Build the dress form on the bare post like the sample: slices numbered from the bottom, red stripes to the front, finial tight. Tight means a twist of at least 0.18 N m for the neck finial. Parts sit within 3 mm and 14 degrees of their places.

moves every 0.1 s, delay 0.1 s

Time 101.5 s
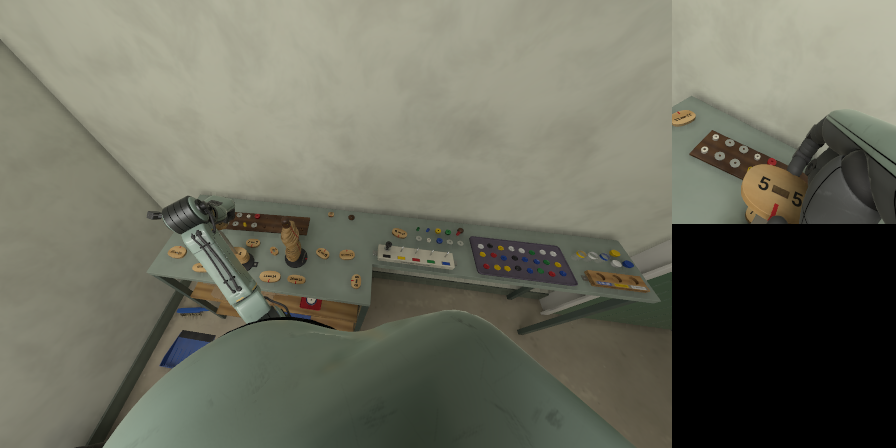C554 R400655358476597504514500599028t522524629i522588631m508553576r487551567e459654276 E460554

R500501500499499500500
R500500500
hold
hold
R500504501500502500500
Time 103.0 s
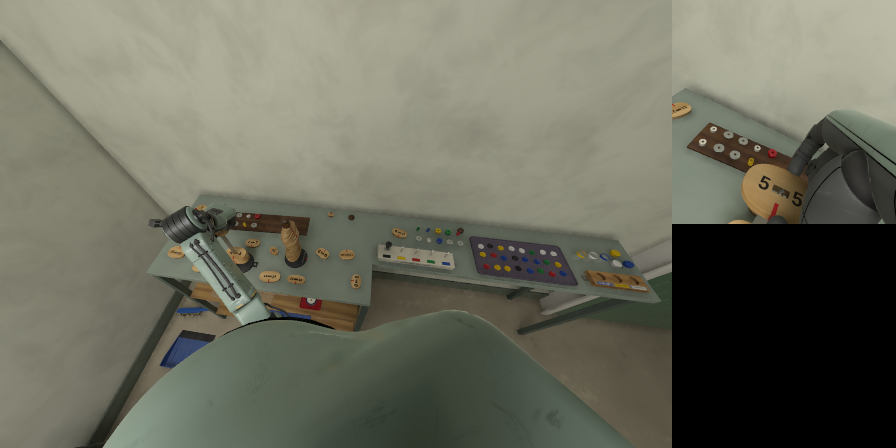C554 R400662357477597504516500599028t522524629i522589630m508553576r487551567e462656273 E460554

R501504503
R501506502
R501510501
R500518500500501502500
R500526500501501504500
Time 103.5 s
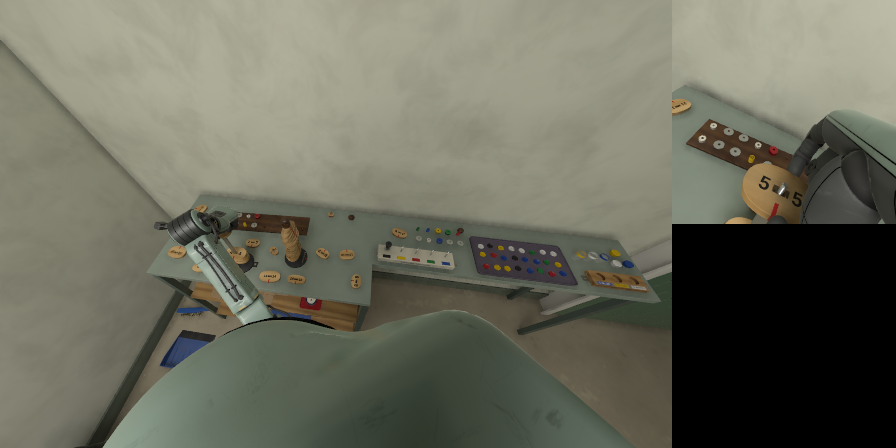C554 R400666358476597504516500599028t522524629i522588630m508553576r487551567e464657271 E460554

R501536500501500503500
R501543500501500502500
R500550500
R500551500
R500540500
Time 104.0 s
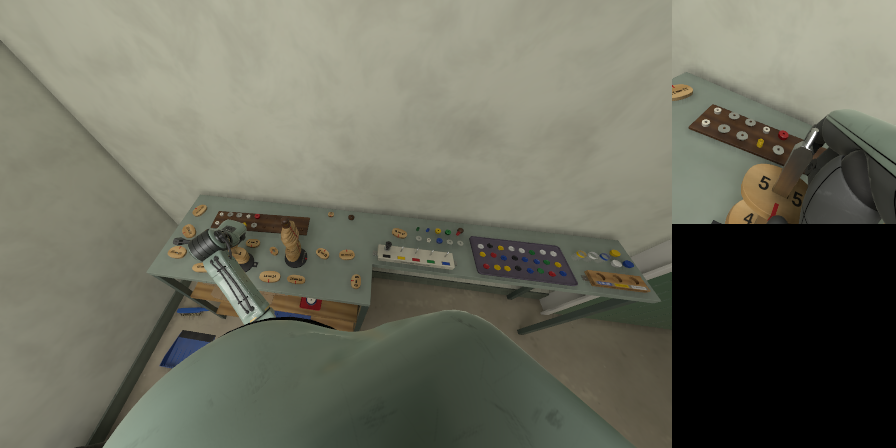C554 R400689358472596505517500599028t522524629i522589630m508553576r487551567e471662264 E460554

R500527500
R501518500
R501514500
R500507500
hold
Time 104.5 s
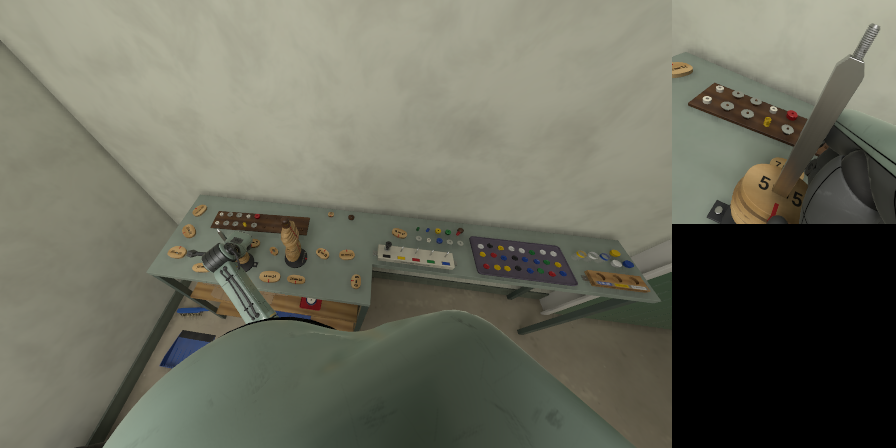C554 R400701358472596505517500599028t522524629i522589630m508553576r487551567e473662262 E460554

hold
Rt500502499i500497499
Rt500499500i500499500
R500500500i500501500
R501498500t500499500
R503491500t500499501i500501501
R507483499t499499502i500501502
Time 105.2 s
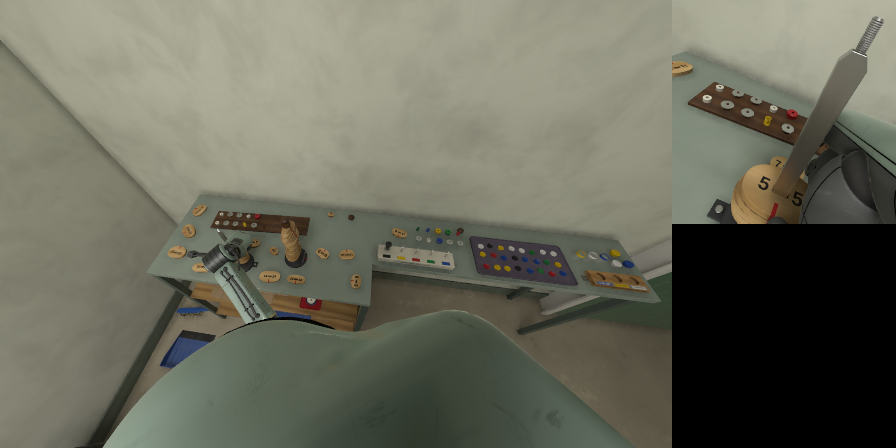C554 R401701358472596505517500599030t522523629i522590631m508553576r487551567e473662262 E460554

R512473498t497495507i499504507m500500501r500500501
R517464498t497494511i498506511m500499506r500498506
R522455498t497496508m500500507r500499506
R527449498t500497505i499502504m500500507r500499507
R530447499t499500501m500500507r500499507
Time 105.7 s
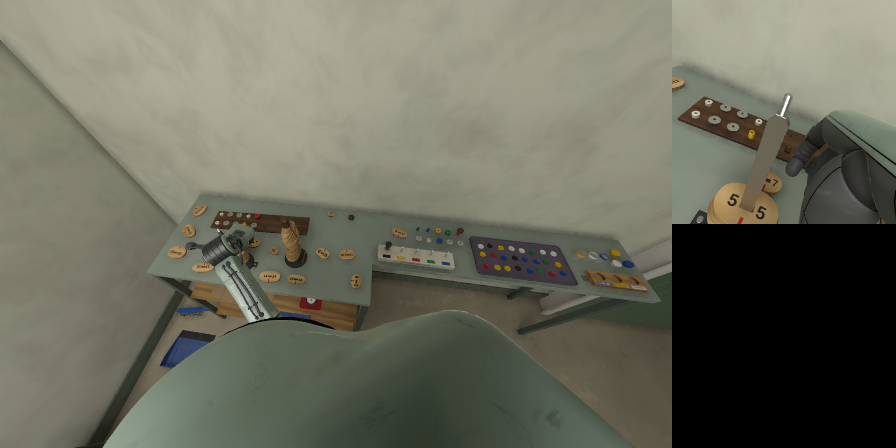C554 R410682357472596506517499599039t519516640i520597642m508553583r487549573e475663263 E460554

R533448500
R536450502499499499500t501499500m500500504
R540453505t501499500r500500501
R544459508
R549465510
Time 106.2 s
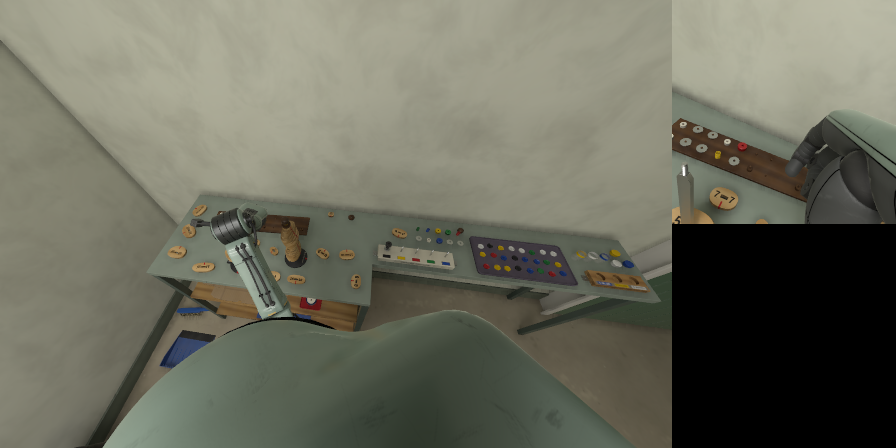C554 R430655358472596505516499599040t520515641i520597642m508553589r487548579e476660272 E460554

R553473513499499499500
R557482516
R558492517500500499500
R559501517500501499500
R558508517
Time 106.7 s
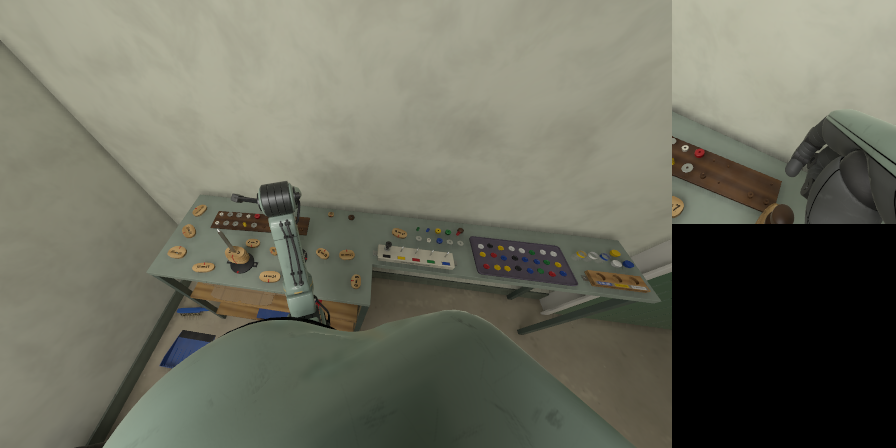C554 R460645366473596504515500599040t520515641i520597642m508553590r487548579e487658281 E460554

R557514517500501499500
R555520517500502499500
R554523517500502499500
R552525517501503499500
R551527518501503499500
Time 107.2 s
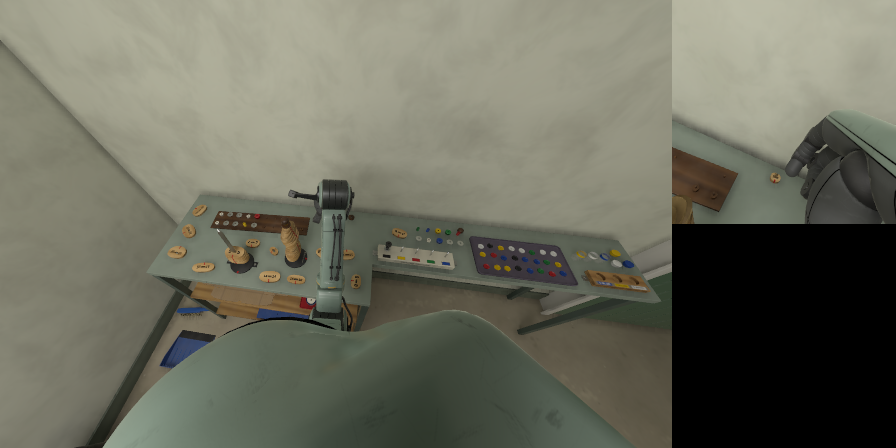C554 R490654376473596504518501598040t520515641i520597642m508553590r487548579e499658280 E460554

R550529519500503499500
R550529520500504499500
R550529520501504499500
R549530519501504498500
R549531518501505498500
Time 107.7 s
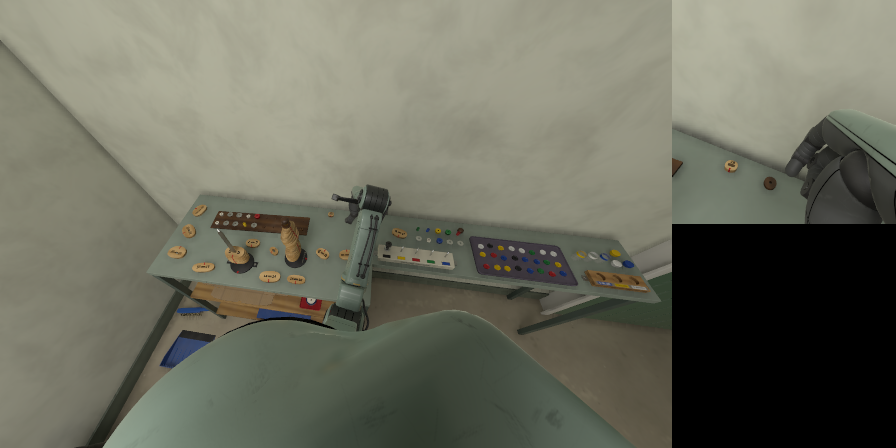C554 R518670387474596505523501597040t520515641i520597642m508553590r487548579e508657282 E460554

R549532517501505499500
R549533515501505499500
R549534513500505499500
R549535511500505499500
R548535508501505498500
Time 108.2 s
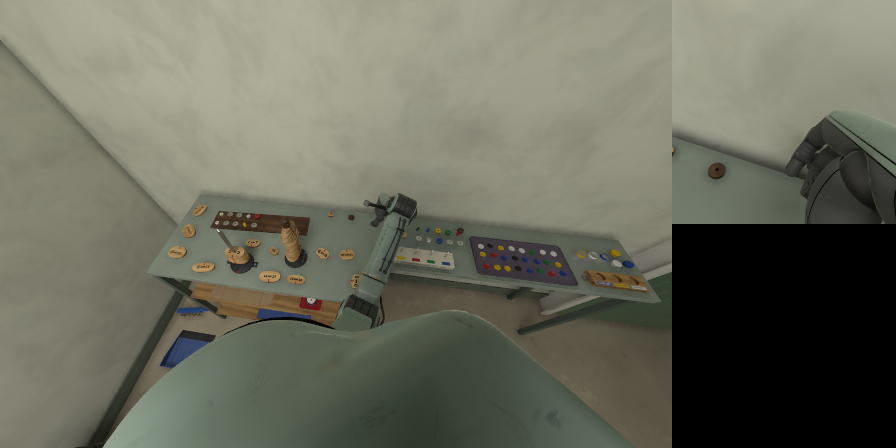C554 R546688395475597507531501595040t520515641i520597642m508553590r487548579e518652287 E460554

R548536505501505498500
R547537502501505498500
R544535500501505499500
R539533499500505499500
R529525498500504498500
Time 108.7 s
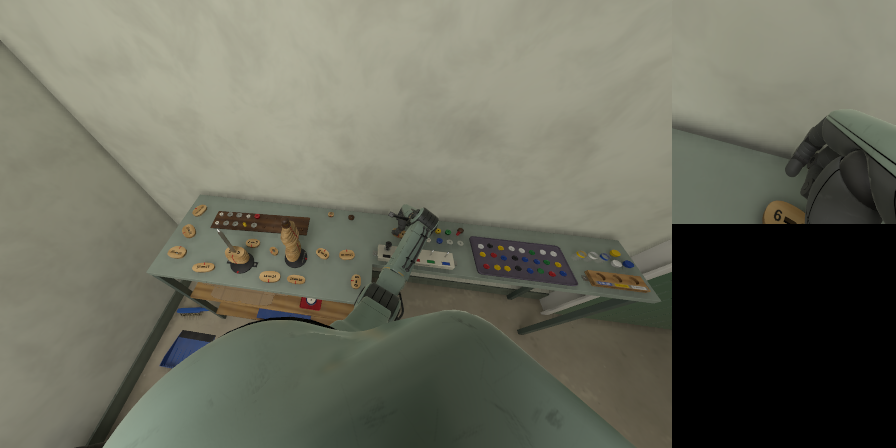C554 R572708397476597509539501592040t520515641i520597642m508553590r487548579e530644292 E460554

R519517498
R509509500
hold
hold
hold
